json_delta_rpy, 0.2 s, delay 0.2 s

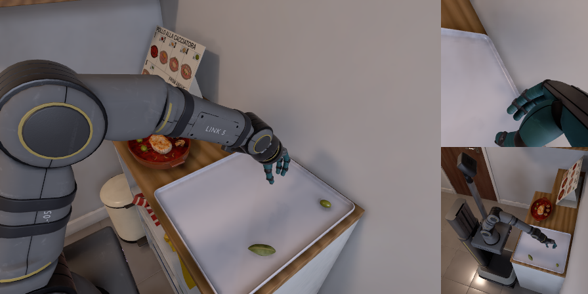R 570 33 73, 6 -14 -99, 96 26 2, 28, tips 12 19 105, 17 60 105, 3 60 105. Base. Camera 201 -261 524, 44 65 -62, 83 -56 -1

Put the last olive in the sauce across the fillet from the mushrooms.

{"arm": {"position": {"x": 23.4, "y": -38.5, "z": -1.7}, "rotation": {"roll": 2.6, "pitch": 1.1, "yaw": 3.0}}}
